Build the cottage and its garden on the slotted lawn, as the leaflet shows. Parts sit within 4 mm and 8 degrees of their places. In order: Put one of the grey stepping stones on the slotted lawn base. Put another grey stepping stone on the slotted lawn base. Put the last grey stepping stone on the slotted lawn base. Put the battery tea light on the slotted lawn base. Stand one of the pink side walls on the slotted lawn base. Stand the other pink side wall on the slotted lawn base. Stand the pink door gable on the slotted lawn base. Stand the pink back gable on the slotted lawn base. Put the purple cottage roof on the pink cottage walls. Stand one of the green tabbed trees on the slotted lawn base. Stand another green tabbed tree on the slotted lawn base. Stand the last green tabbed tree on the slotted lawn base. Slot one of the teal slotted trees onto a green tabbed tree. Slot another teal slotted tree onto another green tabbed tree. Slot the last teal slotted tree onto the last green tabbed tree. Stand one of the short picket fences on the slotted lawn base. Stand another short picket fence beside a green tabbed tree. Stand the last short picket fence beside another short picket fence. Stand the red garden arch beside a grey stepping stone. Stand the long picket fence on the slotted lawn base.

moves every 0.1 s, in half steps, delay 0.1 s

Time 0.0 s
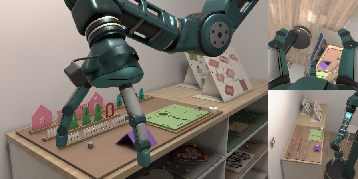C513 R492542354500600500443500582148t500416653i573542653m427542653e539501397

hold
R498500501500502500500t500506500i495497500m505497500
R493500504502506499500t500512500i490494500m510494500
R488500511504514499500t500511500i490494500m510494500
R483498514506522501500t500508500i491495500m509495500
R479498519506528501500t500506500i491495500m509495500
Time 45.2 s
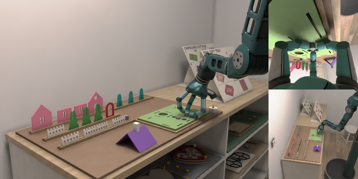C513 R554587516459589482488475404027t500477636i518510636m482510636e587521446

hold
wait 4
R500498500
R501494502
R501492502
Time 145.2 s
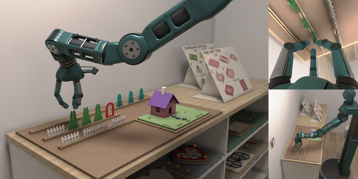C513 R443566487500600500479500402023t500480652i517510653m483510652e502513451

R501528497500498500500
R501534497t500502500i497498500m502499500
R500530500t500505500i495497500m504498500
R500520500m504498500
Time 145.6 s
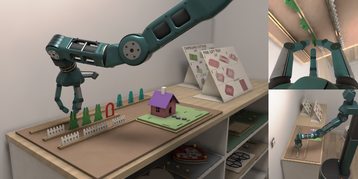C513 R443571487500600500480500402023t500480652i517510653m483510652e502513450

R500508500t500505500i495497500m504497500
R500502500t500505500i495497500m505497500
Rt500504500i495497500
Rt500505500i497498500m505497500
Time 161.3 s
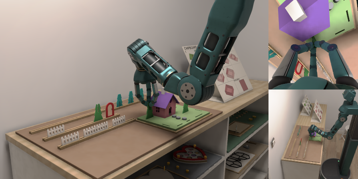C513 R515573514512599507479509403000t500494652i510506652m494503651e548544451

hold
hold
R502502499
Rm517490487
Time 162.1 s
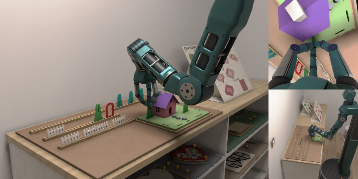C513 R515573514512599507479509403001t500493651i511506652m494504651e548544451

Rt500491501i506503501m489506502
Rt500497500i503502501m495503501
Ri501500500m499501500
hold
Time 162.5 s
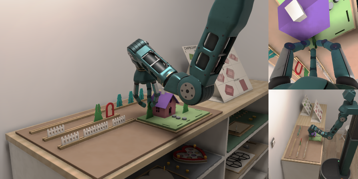C513 R515573514512599507479509403022t500481652i516510652m482510652e548544451

Rt500501500m502499500
hold
hold
hold
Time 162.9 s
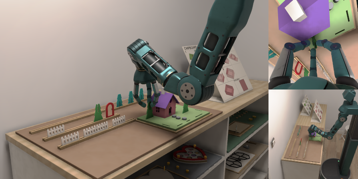C513 R515573514512599507479509403021t500481652i516509652m484509652e548544451

hold
hold
R500498500
R500490500
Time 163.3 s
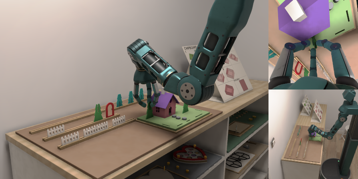C513 R515573514512599507479509403020t500481652i516509652m484509652e548544451

R500482500
R494474499
R483470497
R459470496498500501500
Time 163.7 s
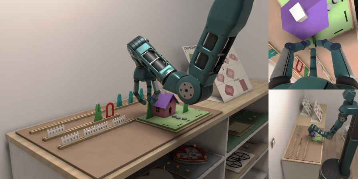C513 R515570514512599507479509403020t500481652i516509652m484509652e547543452

R436476495496500505500t500498500i501501500m498501500
R416480494496500508500
R403482493496500508500
R397486490497500507500
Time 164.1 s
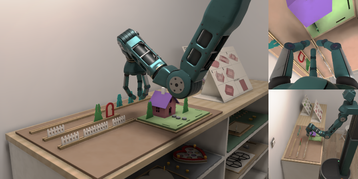C513 R502564513509599505479507402023t500480652i517510652m483510652e538539456

R397490490497500507500
R397494490496500508500
R400498491496500508500
R412502492496500508500
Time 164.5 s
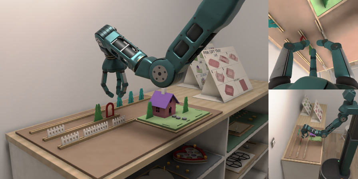C513 R480562511505600502479503402024t500480652i517510652m482510652e525531459

R428508493497500507500
R453514495499500506500
R476516497
R490514499
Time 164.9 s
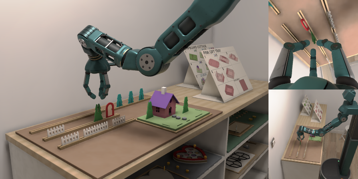C513 R464564510501600500479500402024t500479652i517510652m482510652e516523461

R498510501
R501506502
R500504500
hold
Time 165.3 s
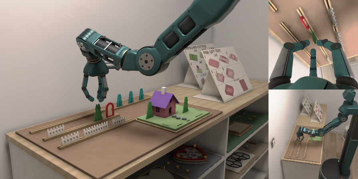C513 R463566509500600500479500402024t500479652i517510652m482510652e515523460

hold
hold
R502508499
R502518499
R501530497
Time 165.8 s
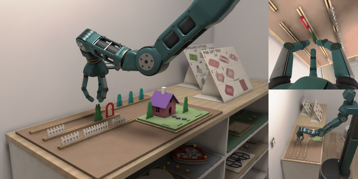C513 R463567509500600500479500402024t500479652i517510652m482510652e516523460

R499534498t500502500i498499500m502499500
R500528500t500504500i496498500m504498500
R500518500t500504500i496498500m504498500
R500510500t500504500i496497500m504497500
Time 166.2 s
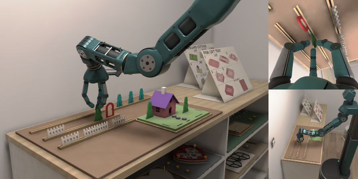C513 R463573509500600500479500402022t500481652i517510652m483510652e516524460

Rt500504500i496497500m504497500
Rt500504500i496497500m505497500
Rt500504500i495497500m505497500
Rt500505500i498499500m505497500
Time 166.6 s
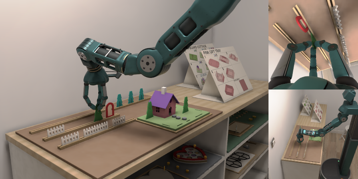C513 R463575509500600500479500402009t500487652i511506653m489506653e516524460

Rt500502499i495497498m504498498
Rt500507495i488493492m511494492
R500492500t500512492i481489487m517490487
R500480500t500514492i479488485m518489486
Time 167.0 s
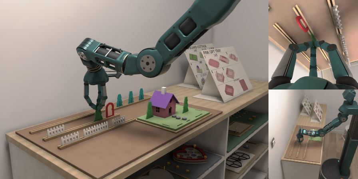C513 R463574509500600500479500402004t500490652i510506653m492504652e516524460

R503462501m517490488
R507448503t500511494
R518430509
R534418518
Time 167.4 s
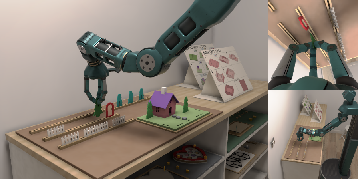C513 R464567509500600500479500402001t500492650i510506652m494504651e516524460

R554418526
R568426533499500498500
R580440540
R587452543498500497500
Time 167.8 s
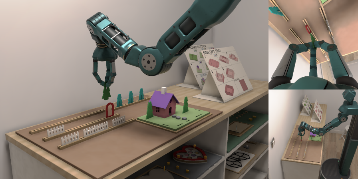C513 R472552513500600500479500402001t500492650i510506652m494504651e519524464

R591466545
R595474547
R596482549499500498500
R597490548498500497500
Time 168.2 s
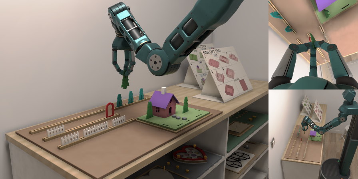C513 R491543522501600499479499402001t500492650i510506652m494504651e526525471

R597498548
R596506549499500498500
R595514547499500498500
R595522547
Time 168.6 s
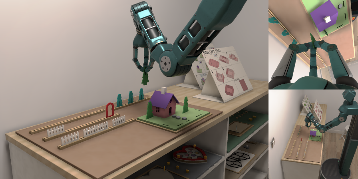C513 R512541533502600498479499402001t500492650i510506652m494504651e537527477

R593530546501500497500
R590540543
R580554540499500498500
R571566537
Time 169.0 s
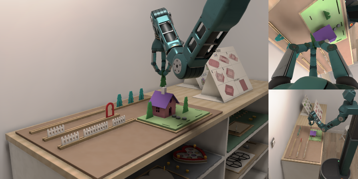C513 R534548543503600497479498402001t500492650i510506652m494504651e549530480

R555576528
R538576518
R520562508
R507544503
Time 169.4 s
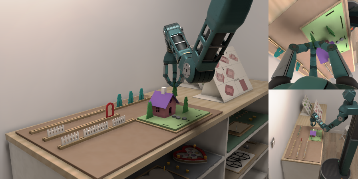C513 R547563549503600496479497402001t500492650i510506652m494504651e556534477

R500526500
R500516500
hold
R500502500
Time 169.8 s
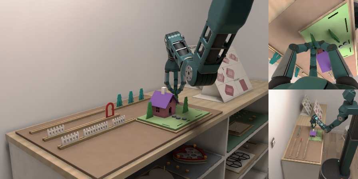C513 R548569550504600497479497402001t500492650i510506652m494504651e557536475

hold
hold
R500502500
R500506500500502500500
R500510500500504500500
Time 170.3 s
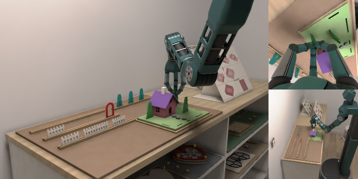C513 R548570550504600497479498402001t500492650i510506652m494504651e557536475

R500510500
R500510500
R500510500
R500510500
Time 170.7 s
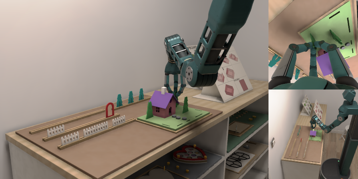C513 R548572550503600497477498403001t500492650i510506652m494504651e558536474

R500510500
R500508500
hold
hold
Rt500509495i482490488m514492490
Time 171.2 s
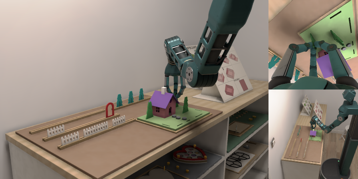C513 R548574550503600497477498403001t500492650i510506652m494504651e558536474

R500500500t500501499i491495494m505497496
Rt500493502i502501499m494503501
Rt500490502i506503500m491505502
Rt500490502i506504500m490506502
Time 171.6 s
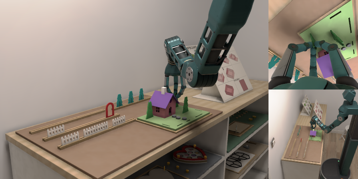C513 R548574550504600497477498403006t500488651i511507652m491505651e558536474

Ri505503501
Rt500499501i502501501m497501501
hold
R500498500t500501500
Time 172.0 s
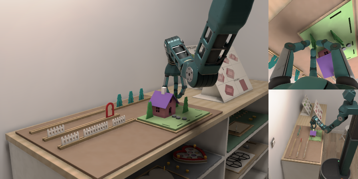C513 R548574550504600497477498403022t500481653i517510653m483510653e558536474

R500486500
R500472500
R500460500
R498458501500502500500
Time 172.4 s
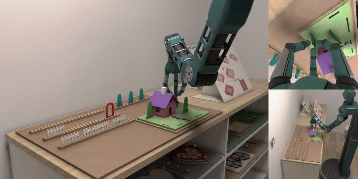C513 R548570550503600497477498403021t500482652i516509653m483510653e557536474

R489468505502508503500
R475480510502514506500t500498500i501501500m499501500
R464486515504520509500
R453490517505526511500
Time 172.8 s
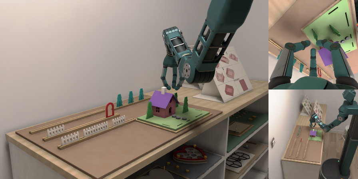C513 R545565551501600498472498404021t500481652i516510653m483510653e556534477

R449494520508530512500
R444496521509532513500
R444496524509534513500
R442498522507534514500
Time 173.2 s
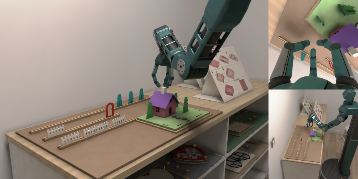C513 R533563556491599505450500414024t500480653i517510653m482510653e551531480

R442500522507534514500
R442502522509534513500
R442502522509534513500
R442502522510532515500
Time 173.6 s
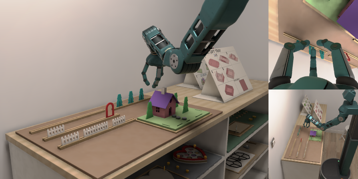C513 R520563561484598514430499429024t500480653i517510653m482510653e545526483

R442504522508532516500
R442504522507534514500
R444506524509534513500
R444510521509532513500
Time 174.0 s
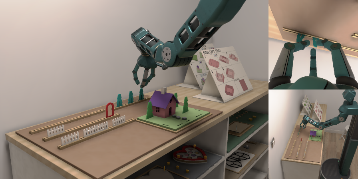C513 R508564567479595524415494448024t500480653i517510653m482510653e538521486

R452512518508528512500
R461512514507524510500
R472514509503516508500
R484516506501508504500
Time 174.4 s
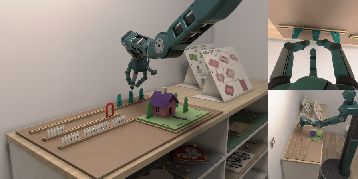C513 R499566570477592533407490464024t500480653i517510653m482510653e532513489

R495514503501504502500
R498512501
hold
R500502500
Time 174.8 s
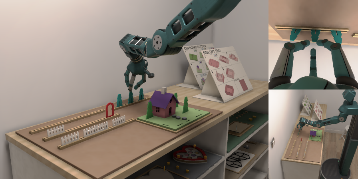C513 R497569571477591535406488468024t500480653i517510653m482510653e530511490

hold
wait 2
R499508498
R499518498
R499526498
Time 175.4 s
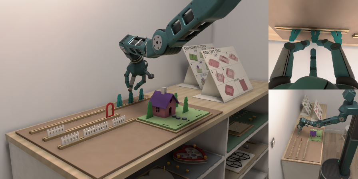C513 R497571571477591535406488467024t500480653i517510653m482510653e530511490

R500530500t500503500i497498500m504498500
R498526501t500505500i495497500m506497500
R498516501t500505500i495497500
R499508498t500505500i495497499m506497499
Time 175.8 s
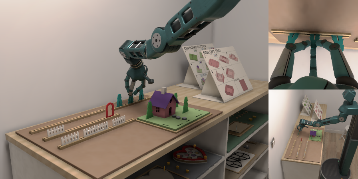C513 R497576571477591535406489467016t500484653i514508653m486508653e529509491

Rt500505500i495497499m506497499
Rt500505500i495497500m502499499
Rt500505500i495497500
Rt500505500i494496499
